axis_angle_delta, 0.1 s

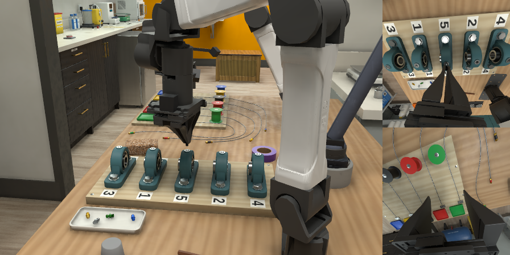R 397 -294 107, -6 1 -100, 0 100 1, 75. L 300 113 104, 0 0 -100, -99 15 0, 6. Camera 117 795 386, 23 -91 -34, -97 -25 0

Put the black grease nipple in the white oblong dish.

right position: 0.0 0.0 0.0
left position: 0.3 1.0 0.5; rotation: 0.11 0.19 0.97 1.2; gripper: 0.0
